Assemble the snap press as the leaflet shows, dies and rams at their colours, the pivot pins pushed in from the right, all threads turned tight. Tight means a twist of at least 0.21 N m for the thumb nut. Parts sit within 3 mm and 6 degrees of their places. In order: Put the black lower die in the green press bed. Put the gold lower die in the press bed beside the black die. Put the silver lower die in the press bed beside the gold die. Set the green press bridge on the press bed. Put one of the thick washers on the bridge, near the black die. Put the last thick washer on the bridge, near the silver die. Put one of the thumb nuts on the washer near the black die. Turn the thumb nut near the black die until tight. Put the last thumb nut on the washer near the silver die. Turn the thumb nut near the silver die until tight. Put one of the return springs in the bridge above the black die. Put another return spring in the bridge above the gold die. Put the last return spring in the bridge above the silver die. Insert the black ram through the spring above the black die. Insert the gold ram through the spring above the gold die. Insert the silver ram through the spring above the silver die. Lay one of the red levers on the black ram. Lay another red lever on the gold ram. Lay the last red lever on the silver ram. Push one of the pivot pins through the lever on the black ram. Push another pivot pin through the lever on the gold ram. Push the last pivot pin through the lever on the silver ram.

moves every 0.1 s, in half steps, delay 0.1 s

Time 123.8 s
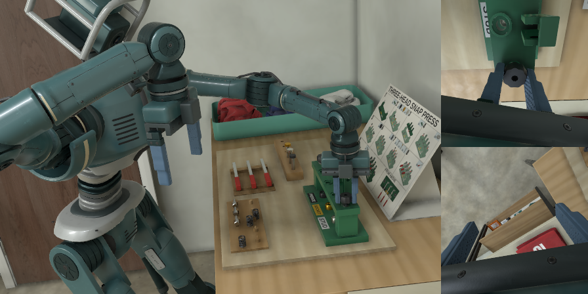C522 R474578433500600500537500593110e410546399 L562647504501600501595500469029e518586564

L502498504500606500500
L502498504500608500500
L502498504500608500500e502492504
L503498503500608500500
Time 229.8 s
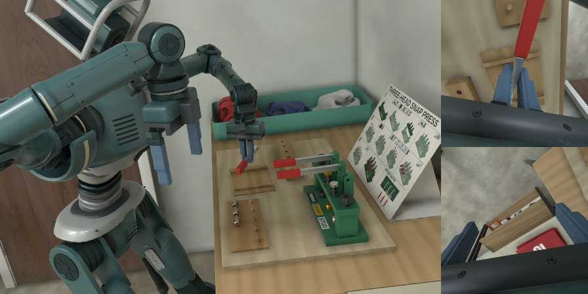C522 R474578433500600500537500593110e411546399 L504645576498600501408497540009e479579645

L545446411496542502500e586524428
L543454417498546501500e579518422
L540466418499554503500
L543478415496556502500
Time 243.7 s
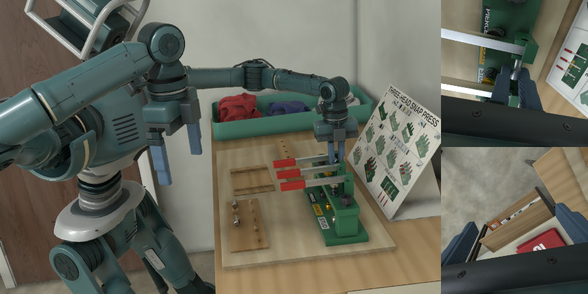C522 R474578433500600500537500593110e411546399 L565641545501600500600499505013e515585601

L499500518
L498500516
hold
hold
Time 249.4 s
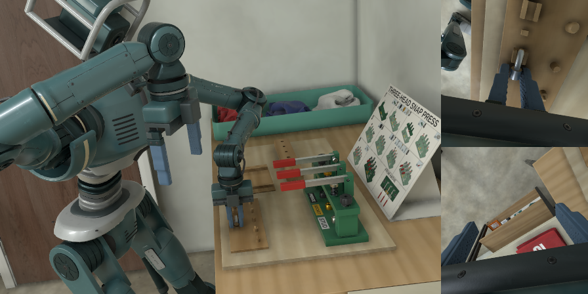C522 R474578433500600500537500593110e411546399 L490673528501600501600499502014e509606599

L500500500500500500497
hold
L500500500500500500497
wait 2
L500488500
L500472500
L511448500e512470503
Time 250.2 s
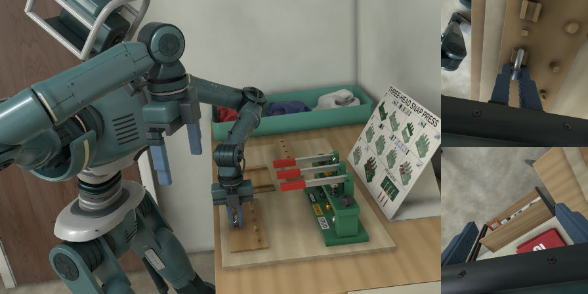C522 R474578433500600500537500593110e411546399 L490672528501600501600499502013e509606599

L523428498e516458506
L543416498e516452510
L558418498e514450511
L569418497
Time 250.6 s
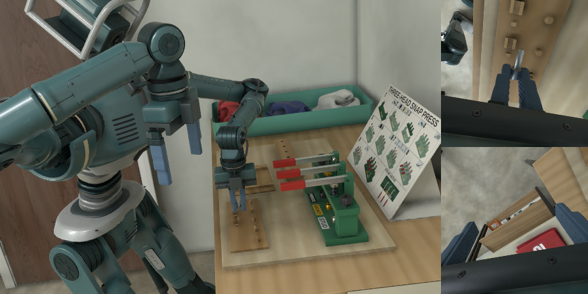C522 R474578433500600500537500593110e411546399 L495658527501600501600499502013e512598600

L573418497
L573420497
L575424497498500501500
L586444496498498501500
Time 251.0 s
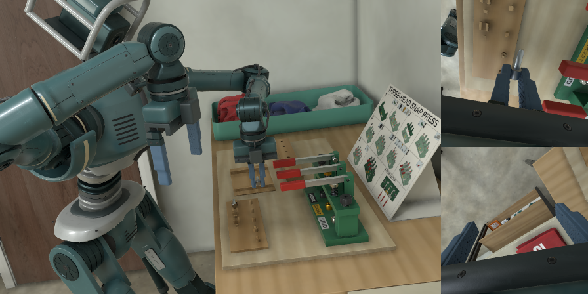C522 R474578433500600500537500593110e411546399 L512638527501600501600499503013e515586601

L599462497
L606476496
L605482494
L608484495e510484469
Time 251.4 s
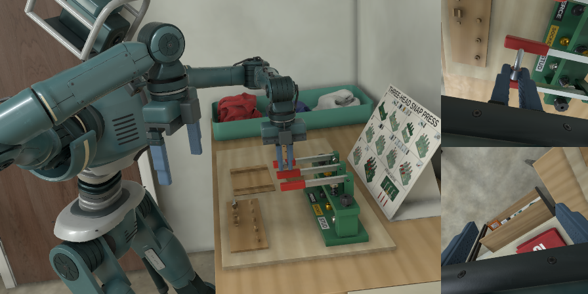C522 R474578433500600500537500593110e411546399 L533631526499600500600501503013e516583598

L609484494499498498500e511480462
L606486496
L598494497
L578510498
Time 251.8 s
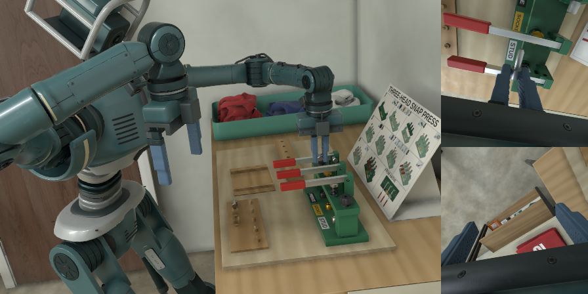C522 R474578433500600500537500593110e410546399 L555627525499600500600501504013e518579589

L554526498
L530536498
L513532499
L502518499
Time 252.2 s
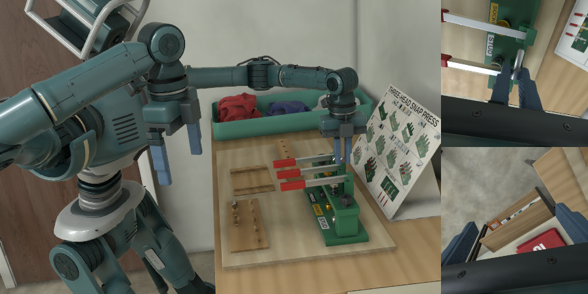C522 R474578433500600500537500593110e410546399 L565631525499600500600501504013e519581584

L500506500
hold
hold
L500508500499498498500
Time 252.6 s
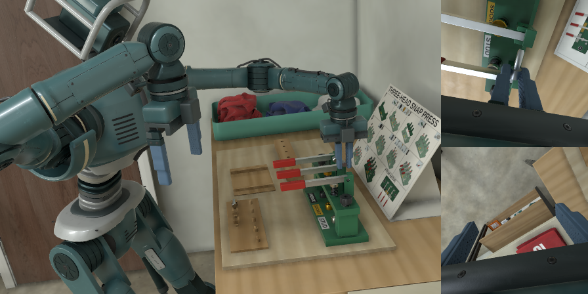C522 R474578433500600500537500593110e410546399 L565634525500600500600500504013e519582584

L500514500497498499500
L501516497
L500512496
L498516496
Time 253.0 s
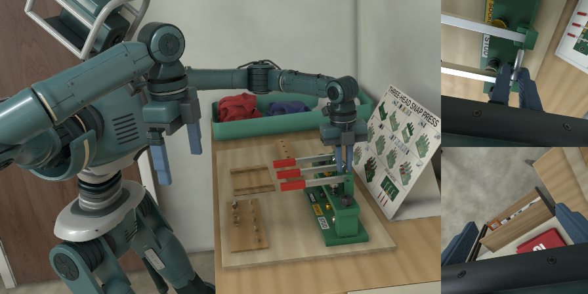C522 R474578433500600500537500593110e410546399 L566636525500600499600500505013e519583584

L500520500
L501520502
L501518502
L501512506
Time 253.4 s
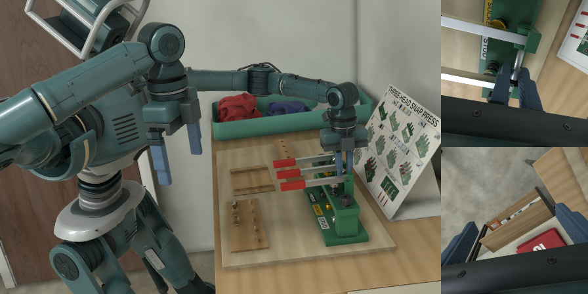C522 R474578433500600500537500593110e410546399 L566640525500600499600500505013e518585584

L500506511
hold
hold
hold
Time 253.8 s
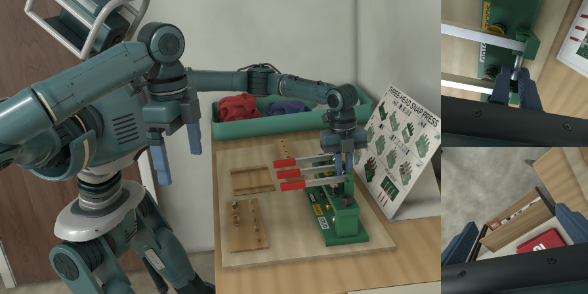C522 R474578433500600500537500593110e410546399 L566641526500600499600500505013e518586585

L499500507
L499500513
L499500518
L498500521
L498500519
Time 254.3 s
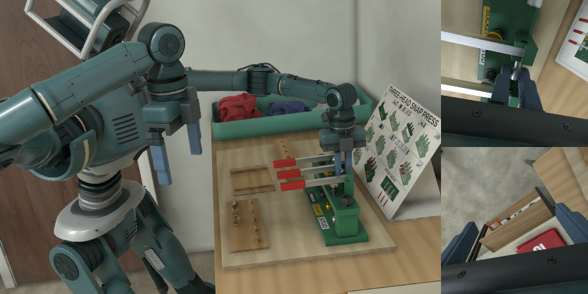C522 R474578433500600500537500593110e410546399 L565641528500600499600500505013e518586587

L498500516
hold
hold
L499500503500500500513
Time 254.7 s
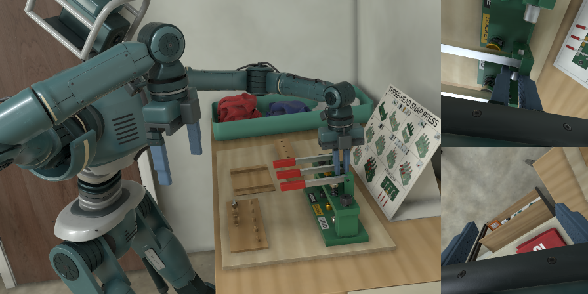C522 R474578433500600500537500593110e410546399 L565641531501600499600500505013e518586590

hold
hold
hold
hold
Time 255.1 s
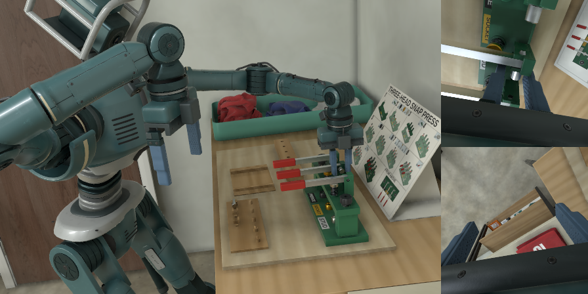C522 R473578433500600500537500593110e410546399 L565641531501600499600500505026e517586590

hold
L502490499
L501474497e505482496
L486452504e499472518
L465442514
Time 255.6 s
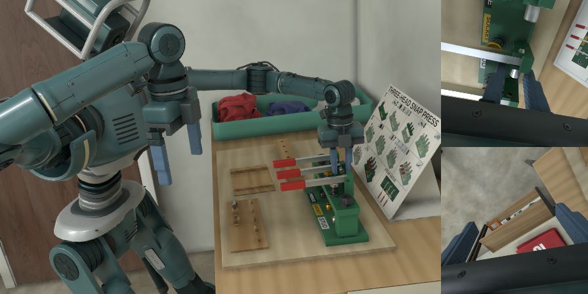C522 R474579433500600500537500593110e411546399 L565638531500600499600500505026e518583591

L434458523
L409482528
L395502530503500501500
L392506529
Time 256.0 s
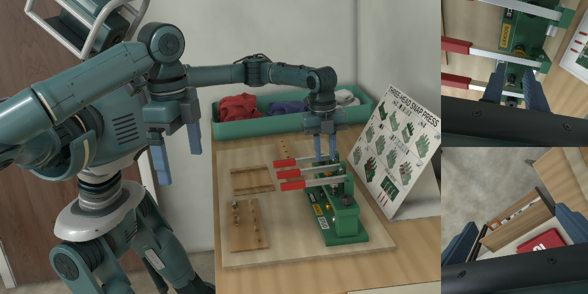C522 R474578433500600500537500593110e411546399 L553631535501600499600499505026e515582601

L394506528
L393508531e473500552
L395512530e473500547
L394518528502502504500e475500542
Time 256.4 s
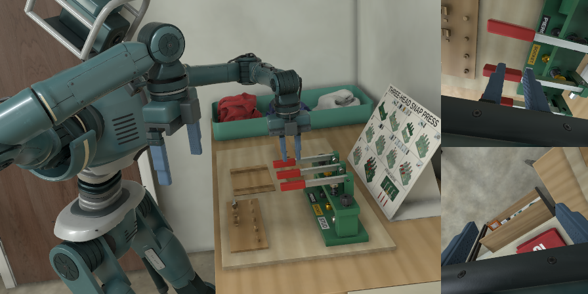C522 R474578433500600500537500593110e410546399 L527632542502600499600498505026e508582616

L400532526
L404546526501500502500
L412560524
L420568523501500502500
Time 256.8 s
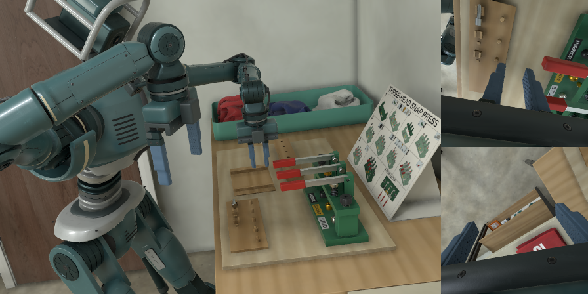C522 R474578433500600500537500593110e411546399 L509638547501600500600499504026e504584622

L428574520
L438574517
L453570513
L470562507
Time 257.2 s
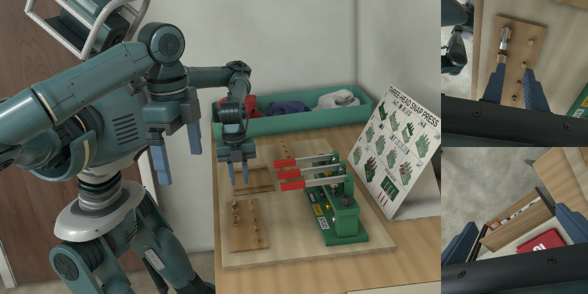C522 R474578433500600500537500593110e411546399 L494654551501600500600499504026e500590626

L486548504
L495532502
L498516501502500499500
L500506500
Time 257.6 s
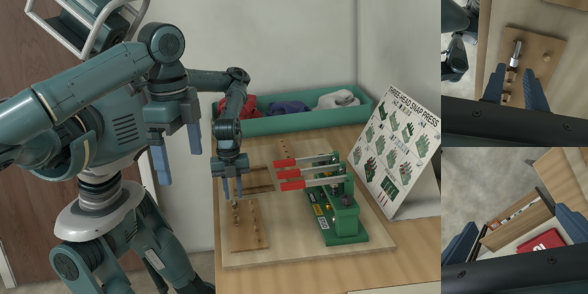C522 R474578433500600500537500593110e411546399 L489664553500600500600500504026e498595626

hold
L500500500
L500500500
L500508500500502500500
L498516501500504500500
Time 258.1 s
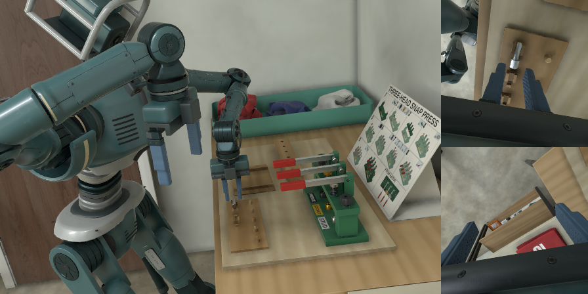C522 R474578433500600500537500593110e411546399 L489665553501600501600499504026e499596625

L498526501
L497532499
L498530501
L498522501
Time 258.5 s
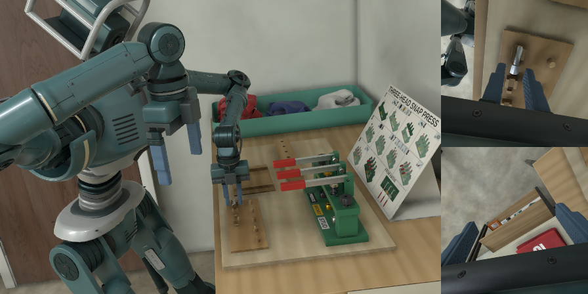C522 R474578433500600500537500593110e411546399 L489670553501600501600499503026e498598625

L500510500
hold
hold
L500500500500502500497
hold
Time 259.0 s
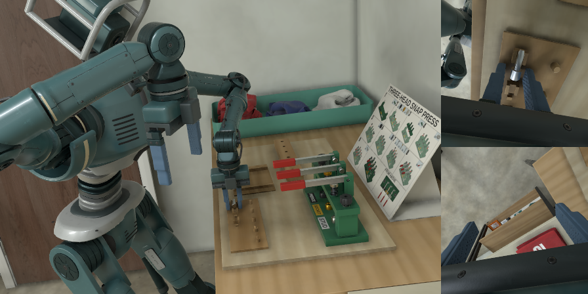C522 R474578433500600500537500593110e411546399 L489673553501600501600499503026e498599624

L500500500500500500497
L500500500500500500497
hold
L500500500500500500497
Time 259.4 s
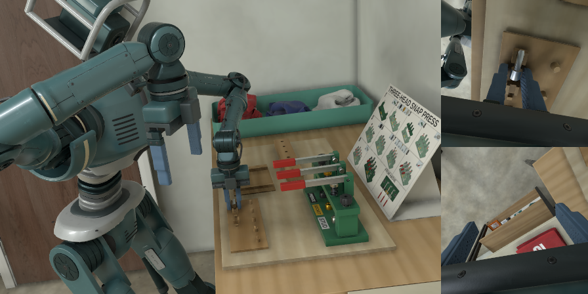C522 R474578433500600500537500593110e411546399 L489673553501600501600499502020e498599624

hold
L500500500500500500497
hold
L500500500500500500497
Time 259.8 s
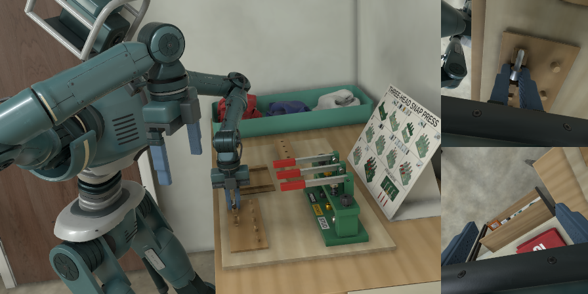C522 R474578433500600500537500593110e411546399 L489673553501600501600499502014e498599624

hold
L500500500500500500497
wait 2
L500488500e505488502
L502472499
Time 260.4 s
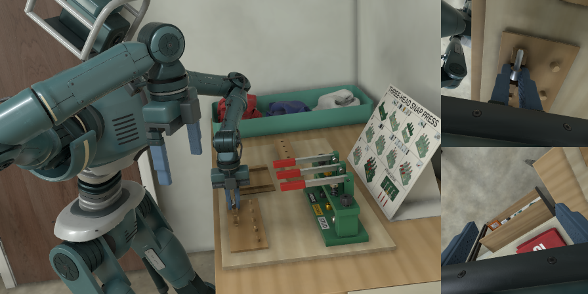C522 R474578433500600500537500593110e411546399 L489673553501600501600499502013e498599624

L511446495
L523426487
L541420475
L557422465
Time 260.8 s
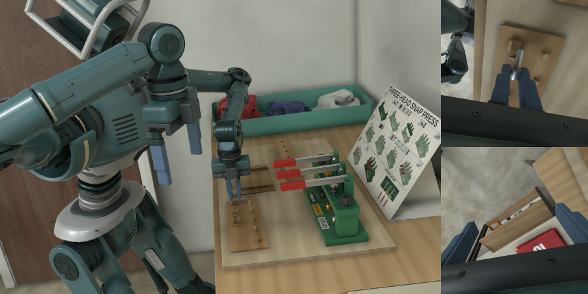C522 R474578433500600500537500593110e411546399 L492660551501600501600499502013e501593623

L565424459
L567426459500498500500
L571428457
L576432455
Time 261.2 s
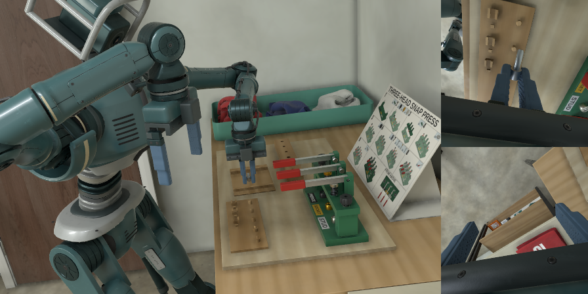C522 R474578433500600500537500593110e411546399 L504646544501600501600499502013e506589618

L580444453e531474448
L583454451e530476445
L590466446498498501500e527486439
L592478445e525488438
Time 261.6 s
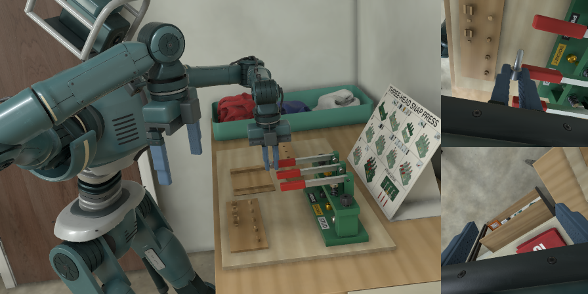C522 R474578433500600500537500593110e411546399 L521633534500600501600500503013e513584607

L592486445
L595486444
L595486444
L593488444498498496500
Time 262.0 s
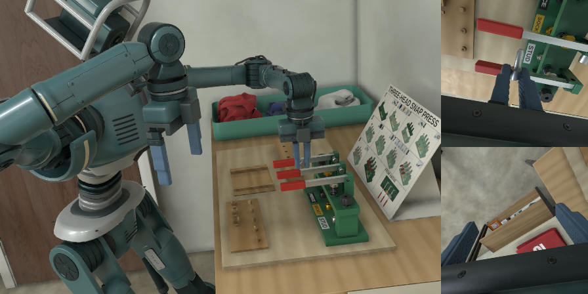C522 R474578433500600500537500593110e411546399 L541629522499600500600501504013e518581592

L593492444
L589496449
L568512460
L547528472
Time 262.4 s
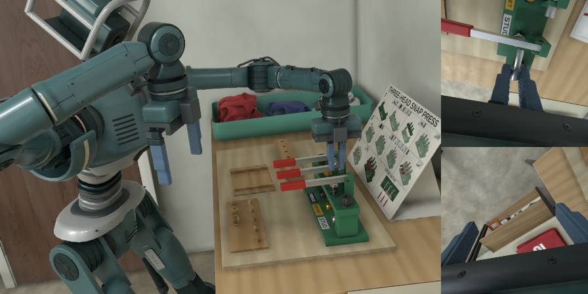C522 R474578433500600500537500593110e411546399 L560627510499600500600501505013e519579573

L526536486
L512534497
L504520500
hold
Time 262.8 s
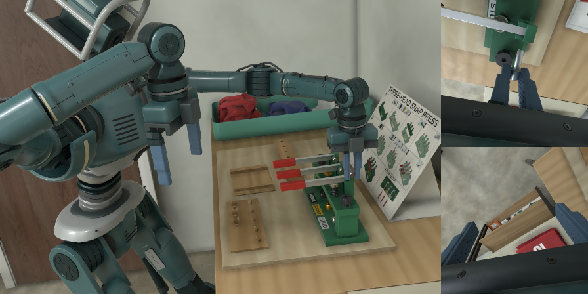C522 R474578433500600500537500593110e411546399 L566634506500600500600500505013e518581564

L500500500
hold
L500502500
L502508499
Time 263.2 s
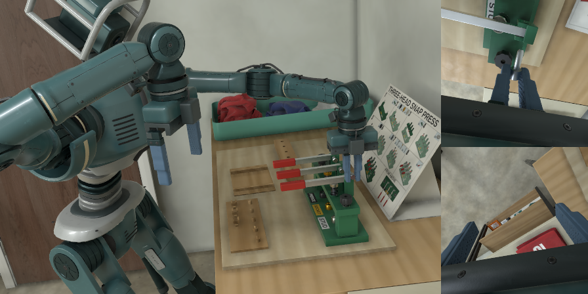C522 R474578433500600500537500593110e411546399 L566634506500600500600500505013e518581564

L502516499
L500522500
L500526500
L500524500
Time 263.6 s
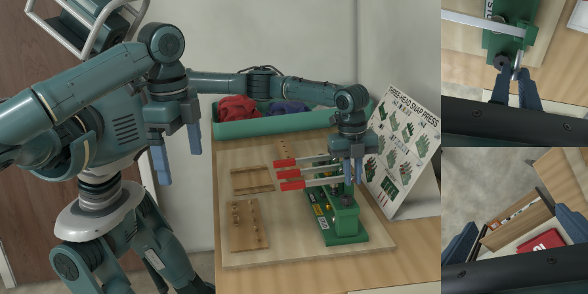C522 R474578433500600500537500593110e411546399 L567637506500600500600500505013e518583564

L500522500e500500500
L500514504e501500506
L500506511
L499502512
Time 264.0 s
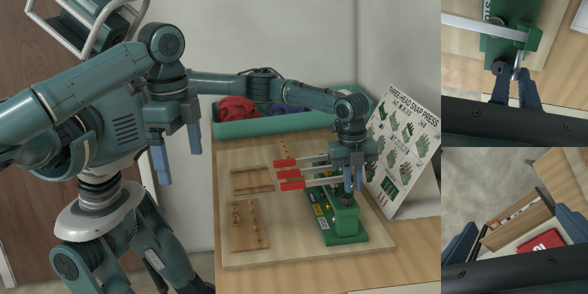C522 R474578433500600500537500593110e411546399 L567641507500600500600500505013e518584564

L500500509
L500500504
hold
hold
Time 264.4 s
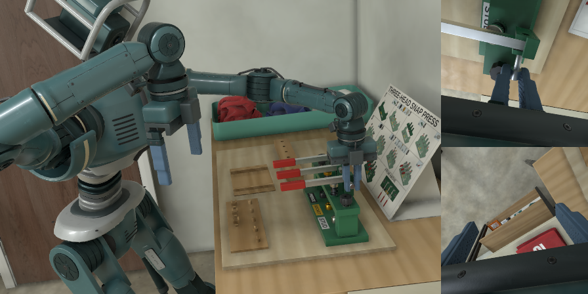C522 R474578433500600500537500593110e411546399 L567641508500600500600500505013e518584566

L499500507
L499500513
L499500518
L498500521
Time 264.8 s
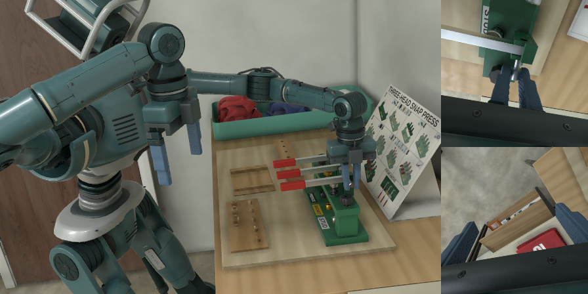C522 R474578433500600500537500593110e411546399 L567641510500600500600500505013e518584568

L498500521
L499500513
L499500507
hold
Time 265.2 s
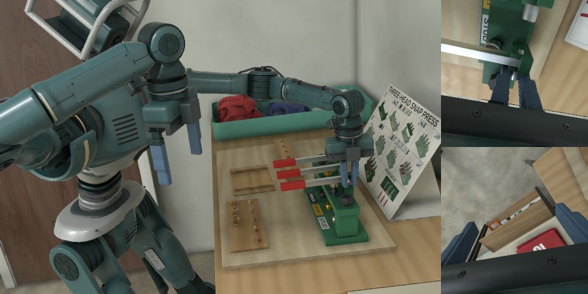C522 R474578433500600500537500593110e411546399 L566641514501600500600500505013e519585572

hold
hold
L501500502500500500513
hold
hold
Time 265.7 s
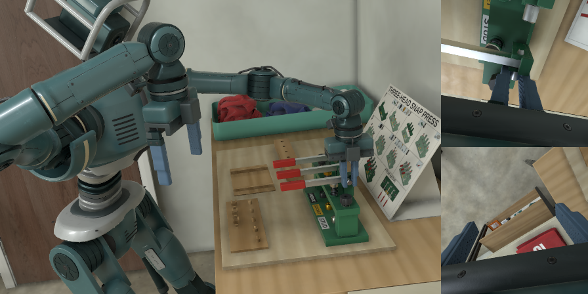C522 R474578433500600500537500593110e411546399 L566641514500600500600500504017e519585572

hold
hold
hold
L502490499
L499476498
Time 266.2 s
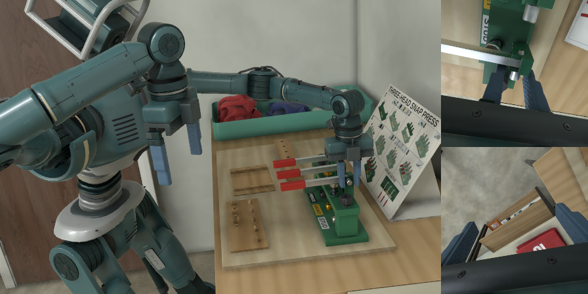C522 R474578433500600500537500593110e411546399 L566641514500600500600500504026e519585572

L492452506
L477440517500500500524
L455444540
L432454557e496486592
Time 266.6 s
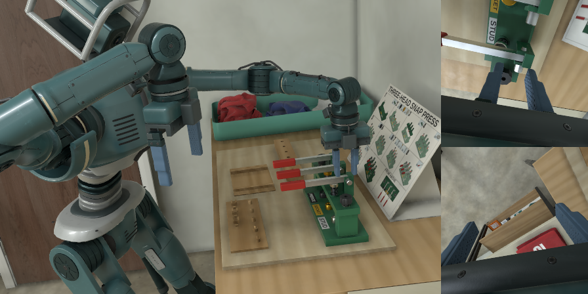C522 R474579432500600500537500593110e411546399 L563632516501600500600499505036e519582575

L422474566e489492597
L419482563e483490593
L415482565e478496587
L417482564e474500578
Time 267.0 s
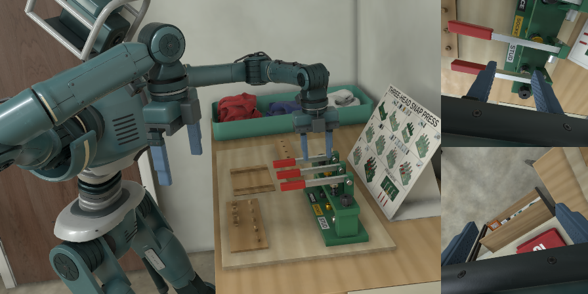C522 R474579433500600500537500593110e411546399 L547626529501600500600499505050e517579596

L417484564502500504500e471496572
L417484564
L417482564
L417482564
